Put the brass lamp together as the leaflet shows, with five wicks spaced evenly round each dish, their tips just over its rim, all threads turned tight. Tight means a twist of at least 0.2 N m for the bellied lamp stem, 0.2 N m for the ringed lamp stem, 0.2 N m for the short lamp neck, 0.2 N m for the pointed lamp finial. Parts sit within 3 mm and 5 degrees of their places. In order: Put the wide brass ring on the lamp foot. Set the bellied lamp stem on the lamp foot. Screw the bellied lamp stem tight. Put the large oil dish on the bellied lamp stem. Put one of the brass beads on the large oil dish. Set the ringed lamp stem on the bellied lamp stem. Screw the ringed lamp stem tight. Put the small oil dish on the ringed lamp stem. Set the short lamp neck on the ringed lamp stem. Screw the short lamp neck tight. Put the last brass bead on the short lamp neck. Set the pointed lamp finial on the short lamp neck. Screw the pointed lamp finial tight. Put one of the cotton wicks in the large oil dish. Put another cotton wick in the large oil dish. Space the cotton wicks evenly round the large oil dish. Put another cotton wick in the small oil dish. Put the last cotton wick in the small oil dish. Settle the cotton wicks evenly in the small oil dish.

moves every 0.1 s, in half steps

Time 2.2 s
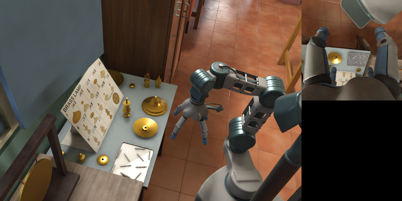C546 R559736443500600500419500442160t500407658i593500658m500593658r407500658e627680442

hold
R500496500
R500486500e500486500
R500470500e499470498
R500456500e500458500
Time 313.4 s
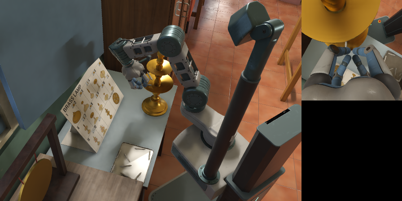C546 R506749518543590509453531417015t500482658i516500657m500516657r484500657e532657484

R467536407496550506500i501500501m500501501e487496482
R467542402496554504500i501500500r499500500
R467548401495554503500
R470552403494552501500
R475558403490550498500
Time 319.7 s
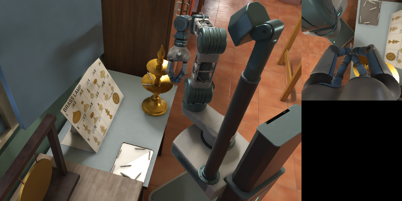C546 R549726510495592461443530577008t500483658i517500657m500510655r489500655e568647474

R584498579500524496500
R578500577501524497500
R562506576501524497500
R543510573499522498500
R514516569498520501500
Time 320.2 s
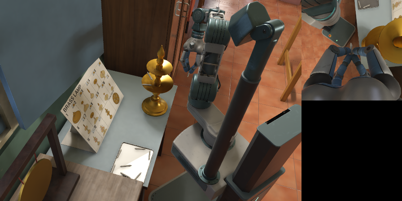C546 R567727530488591461462532587008t500483658i517500657m500510655r489500654e577648492

R489524563499520503500
R461534557498520505500
R437540553498518505500
R420544551497516508500
R411546546497516508500
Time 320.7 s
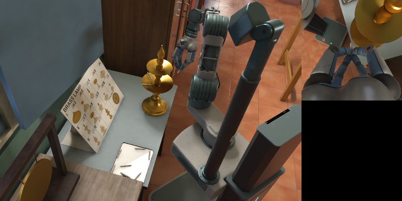C546 R555737545478589461476533591008t500483658i517500657m500510655r489500654e578655511

R422544536497514508500
R436540525499510507500
R456534511500506504500
R472530498
R483530488501502502500
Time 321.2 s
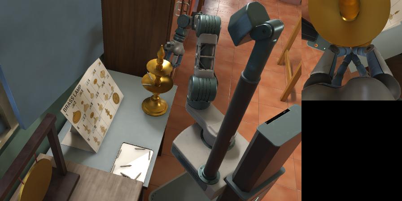C546 R541747550471587461481535592008t500483658i517500657m500510655r489500654e573660518

R488528488
R494516492
hold
hold
hold
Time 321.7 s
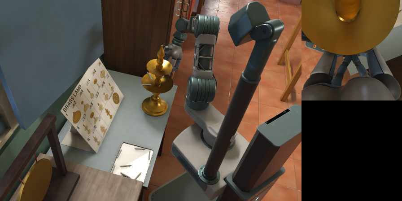C546 R539751548470587462482534592008t500483658i517500657m500510655r489500654e572660517

hold
Rm500505500r495500500
hold
Rr495500500
Rm500505500r495500500
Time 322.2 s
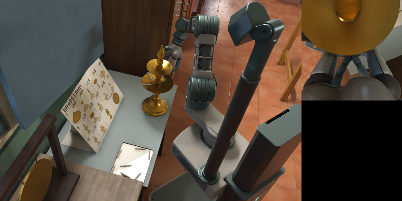C546 R539751548470587462482534592012t500483658i517500657m500514654r485500654e572660517

Rm500505500r495500500
Rm500505500r495500500
Rm500505499r495500499
Rm500506500r494500500
Rm500506501r494500501
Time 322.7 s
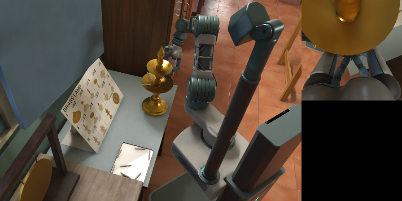C546 R539751548470587462482534592018t500483658i517500657m500520653r479500653e572660517

Rm500502502r498500502
Rm500498501r503500501
Rm500497500r505500500
Rm500501503r497500504
R502488504t500501499i499500500m500504503r495500504
R506476508t500505497i491500496m500498500r499500501
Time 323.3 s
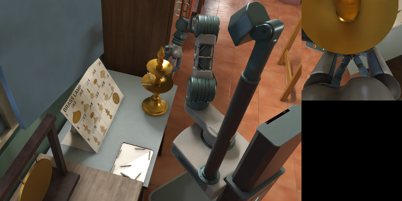C546 R539750549470587462482534592019t500484658i517500657m500522656r479500656e572660517

R512466512t500511494i482500491m500486493r512500494
R520464508t500516491i475500485m500477487r522500488
R540476487497502504500t500495502i507500503m500501503r498500503
R560490464494502505500t500493503r493500506
R577498444494502505500i508500503m500505505r495500505
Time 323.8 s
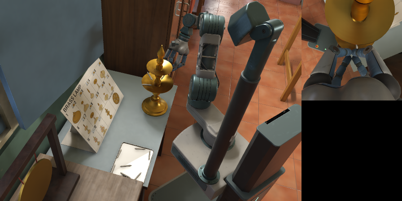C546 R548743547468586461482535592011t500485656i513500656m500516655r484500655e578657515

R583500437494502505500t500501500i498500499m500499500r501500500
R571502431492502506500t500509495i486500493m500488493r512500493
R554502429493502504500t500499501i501500501m500500501r500500501
R526502427493500504500t500496502i506500503e490482447
R498504423495500503500m500504503
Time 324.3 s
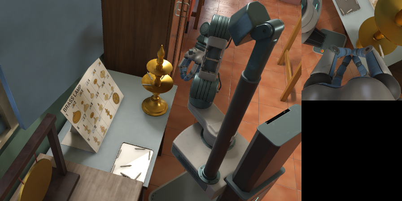C546 R564743529463582457482539590012t500485657i514500656m500515657r485500656e582651501

R468506422495500503500
R447506419496500502500
R431506418496498502500
R422506418496498502500
R422506418496500504500e446496440
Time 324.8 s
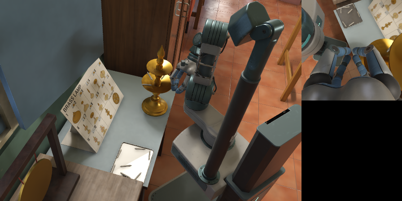C546 R549745507461580454481542589014t500483657i517500658m500517657r483500657e572648485

R422506418e442498437
R421506416497500504500e446500435
R424506419497500504500e451500437
R428508417497500504500e459500440
R431510414497500504500e468502440
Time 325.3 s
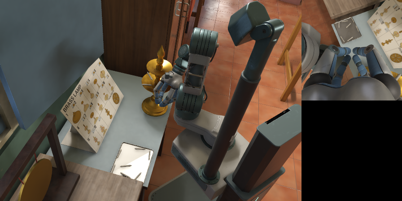C546 R529747484458577453480543588014t500483657i517500658m500517657r483500657e558647468

R441514411496500504500
R448518408495500503500
R457522403496498502500
R466524399496498502500
R474528397495498503500
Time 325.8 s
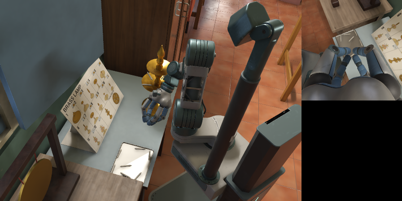C546 R515752459456574449478546586014t500483657i517500658m500517657r483500657e554649453

R479530394495498503500
R480532396496498502500
R481536398496498502500
R483546410496498502500
R486556427496498502500e500536509
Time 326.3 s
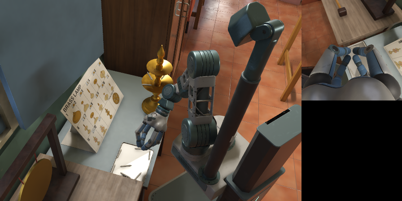C546 R510762432456571445476550583014t500483657i517500658m500517657r483500657e556654445

R490568443
R492580457498500501500
R493592477
R497596490
R501582497
